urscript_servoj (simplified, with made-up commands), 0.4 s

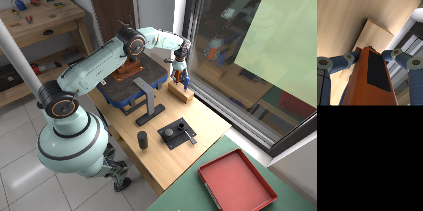R joints 3 61 53 0 62 -3, 667 -33 138, -1 0 -100, 100 0 -1, 42, tips 0 -27 146, 26 15 146, -25 14 146. Torso joints 316. Base. Camera 12 -586 916, 40 46 -79, 75 -66 0
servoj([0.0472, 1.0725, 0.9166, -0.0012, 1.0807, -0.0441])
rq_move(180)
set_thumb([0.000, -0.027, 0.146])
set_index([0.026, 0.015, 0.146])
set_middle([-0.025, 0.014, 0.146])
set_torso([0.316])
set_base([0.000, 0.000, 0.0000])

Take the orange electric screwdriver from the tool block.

servoj([0.0477, 0.9803, 0.9053, -0.0025, 1.1846, -0.0442])
rq_move(207)
set_thumb([0.000, -0.002, 0.134])
set_index([-0.007, -0.004, 0.127])
set_middle([0.007, -0.003, 0.127])
set_base([0.000, 0.000, -0.0001])
